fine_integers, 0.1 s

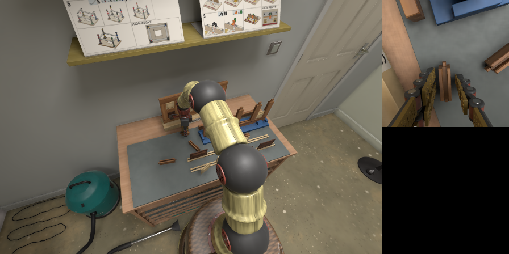R 675 -41 37, -1 -1 -100, -96 28 0, 33. Camera 50 164 945, 57 -22 -79, -36 -93 0
67466,-4078,3670,18829,-24996,78,3315

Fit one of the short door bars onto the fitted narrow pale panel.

67405,-4071,3705,18845,-25015,173,918
